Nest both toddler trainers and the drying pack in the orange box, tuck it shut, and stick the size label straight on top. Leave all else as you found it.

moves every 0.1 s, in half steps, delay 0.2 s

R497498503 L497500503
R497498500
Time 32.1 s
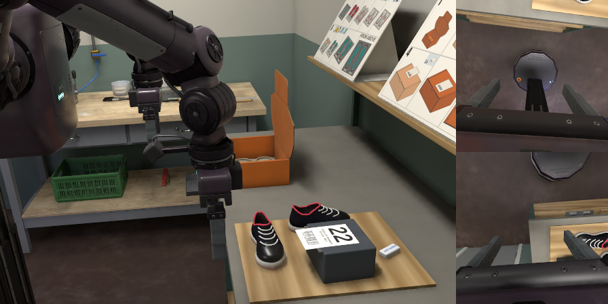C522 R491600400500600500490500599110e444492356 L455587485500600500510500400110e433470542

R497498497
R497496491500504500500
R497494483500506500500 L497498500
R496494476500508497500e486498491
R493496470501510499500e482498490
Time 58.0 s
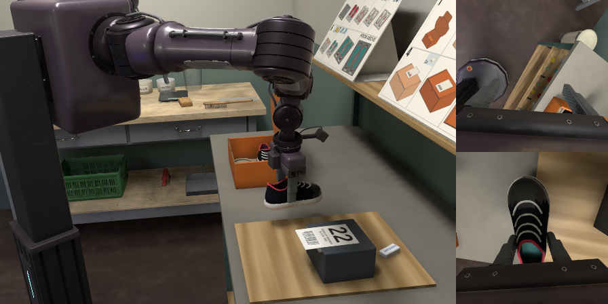C522 R530629496499600507535507406052e521529423 L432588621515598512585481549110e348516612

R438460606499440501500e535468623
R450466611500440500500
R460474616500440500500
R470480620501440501500
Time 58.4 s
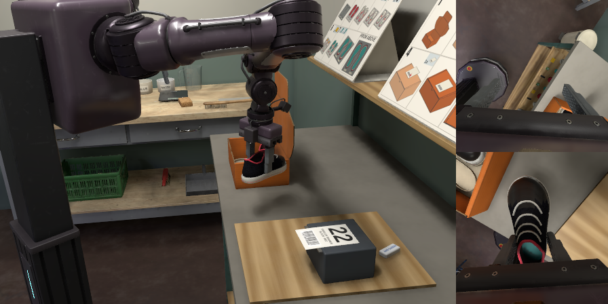C522 R515620518496600503573505431052e529523445 L432588621515598512585481549110e349516612

R479486621501444501500
R485494622501448501500e474488630
R491500622501450501500
R495504612503454503500
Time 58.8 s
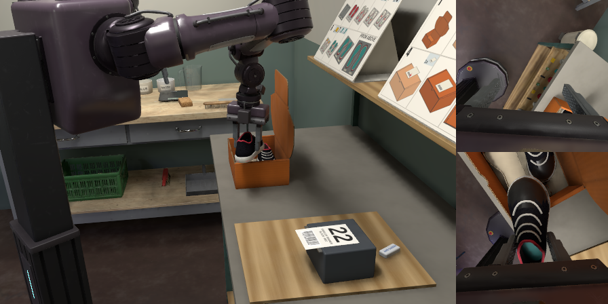C522 R509616546494600501595506470052e529520474 L432588621515598512585481549110e348517612

R498508592503464503500
R504508569503474500500
R504508547503482500500
R501506524503490500500
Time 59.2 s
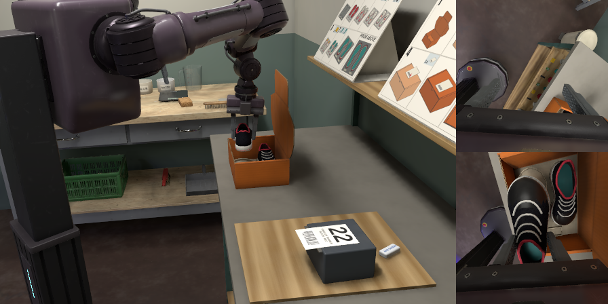C522 R508618570491600499600509501052e519520499 L431588622515598512585481549110e348516612

R501500507501496499500
hold
hold
hold
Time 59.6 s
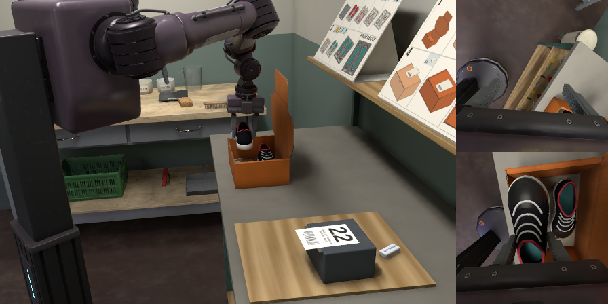C522 R509619575492600499599508508052e515521506 L432588621515598512585481549110e348516612

hold
hold
R501498493
hold
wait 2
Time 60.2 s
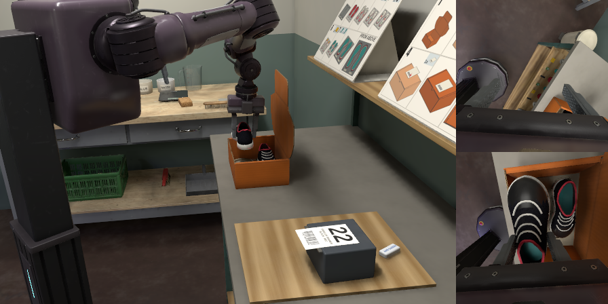C522 R509619575492600499599508508052e515521505 L431588621515598512585481549110e348516612

hold
R500514497
R501532496501500501500
R501546496
R501556496
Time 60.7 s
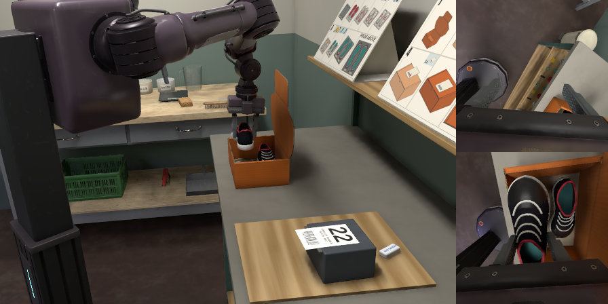C522 R509621575492600499599508508052e515522506 L431588621515598512585481549110e348516612

R500562497
R499560499
R500548497
R499532496
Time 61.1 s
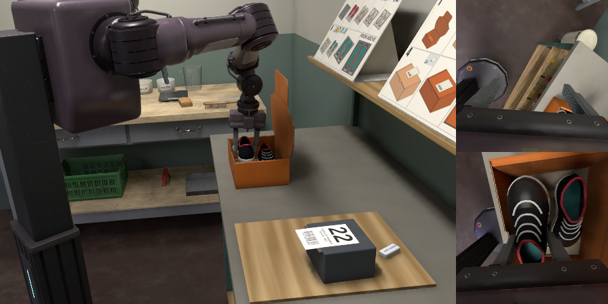C522 R509633575491600499599509508052e514529507 L432588621515598512585481549110e348516612

R499514496
R500502497
hold
hold
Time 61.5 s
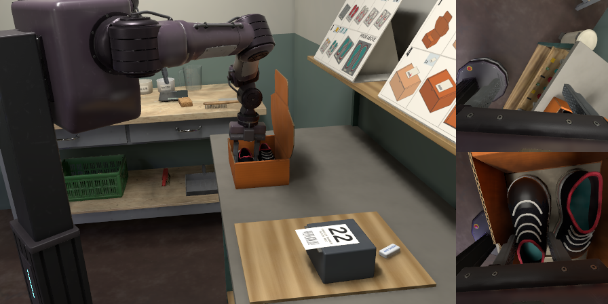C522 R509641575491600500599509508052e513534509 L432588621515598512585481549110e348516612

hold
R499502499
R499506499
R499508496
R500508497
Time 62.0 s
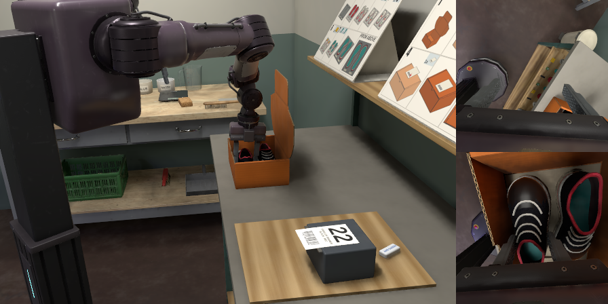C522 R509642575491600500599509508052e513535509 L432588621515598512585481549110e348516612

R500508497
hold
R499498496500500500500
R499498496
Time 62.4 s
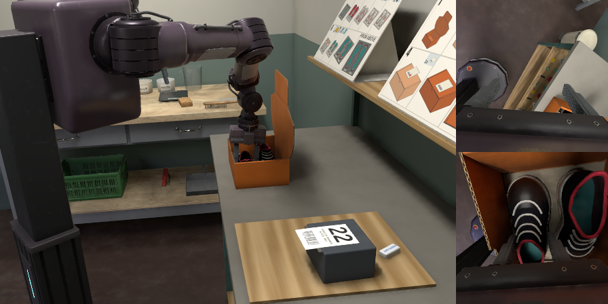C522 R509644575491600500599509508052e512536510 L432588621515598512585481549110e348516612

hold
R500498497500500500510
R500498497500500500508
hold
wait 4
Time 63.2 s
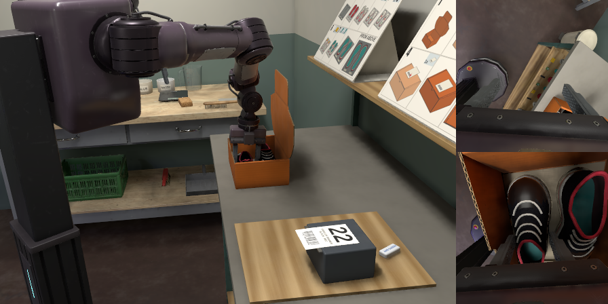C522 R509644575491600499599509508061e512536510 L432588621515598512585481549110e348516612

hold
R501484496
R501466496
R501448496
R501434493
